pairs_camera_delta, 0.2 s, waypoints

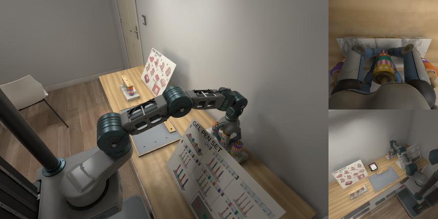R 330 164 887, 6 77 63, 31 -62 72, 36, tips 0 -27 157, 29 0 157, 0 28 157, -26 0 157. Base. Camera 757, -5 -77 -64

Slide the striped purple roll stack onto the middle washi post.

position x=+1 y=+1 z=+2 rotation rx=+0.0 ry=+0.1 rz=-0.1 grip=-15 thumb thumb_x=+0 thumb_y=+6 thumb_z=-2 index index_x=-9 index_y=+0 index_z=-3 middle middle_x=+1 middle_y=-10 middle_z=-4 ring ring_x=+8 ring_y=+0 ring_z=-3 | base forward=+0 left=+0 turn_left=+0.0
